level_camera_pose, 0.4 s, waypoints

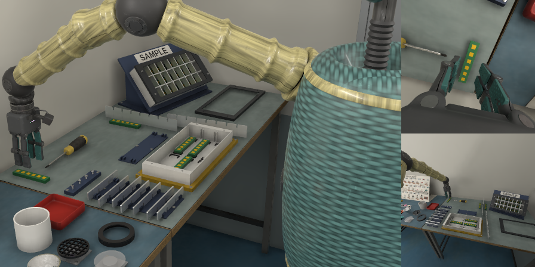R -484 720 1377, 0 100 0, -40 0 -92, 42. Base. Camera 790, 1 42 91, 100 -2 0
R379680594500600500460500408042 B500500500

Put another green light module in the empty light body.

R379692594500600500460500409042
